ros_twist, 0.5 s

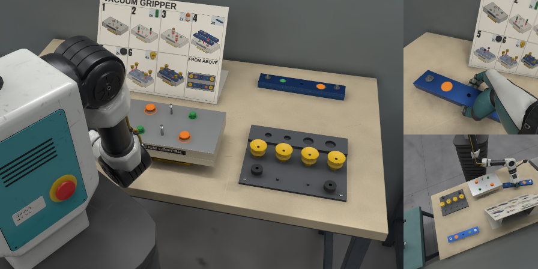R 484 -409 18, 39 9 -92, 23 -97 0, 44, tips 15 16 124, 24 75 126, 7 76 125, -10 40 61, -21 39 55. Base. Camera -570 155 938, 50 -54 -68, -73 -68 -1

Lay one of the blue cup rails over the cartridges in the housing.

twist: {linear: {x: -0.005, y: 0.005, z: 0.041}, angular: {x: 0.00, y: 0.00, z: 0.02}}
gripper: {position: 0.030}
thumb: {thumb_x: 0.000, thumb_y: 0.000, thumb_z: 0.000}
index: {index_x: 0.000, index_y: 0.000, index_z: 0.000}
middle: {middle_x: 0.000, middle_y: 0.000, middle_z: 0.000}
ring: {ring_x: 0.000, ring_y: 0.001, ring_z: -0.006}
little: {little_x: -0.001, little_y: 0.002, little_z: -0.005}
cmd_vel: {linear: {x: 0.000, y: 0.000}, angular: {z: 0.000}}
